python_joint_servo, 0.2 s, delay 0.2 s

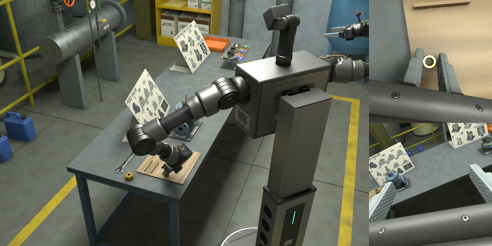R joints 91 125 -63 123 -35 38 -82, 333 -520 1394, 82 49 -29, 50 -87 -4, 110. L joints 19 70 -97 123 35 -61 -95, 294 431 833, 48 20 -85, 39 -92 0, 21. Torso joints 870. Base. Camera -1101 979 2118, 76 -35 -55, -42 -91 0
right.servo_j([1.594, 2.174, -1.091, 2.143, -0.616, 0.663, -1.433])
right.gripper.move(0.110)
left.servo_j([0.331, 1.221, -1.699, 2.138, 0.612, -1.062, -1.665])
left.gripper.move(0.021)
torso.move(0.870)
base.move(0.000, 0.000, 0.000)

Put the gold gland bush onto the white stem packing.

right.servo_j([1.594, 2.175, -1.092, 2.143, -0.616, 0.664, -1.434])
left.servo_j([0.338, 1.240, -1.692, 2.181, 0.614, -1.087, -1.680])
left.gripper.move(0.000)
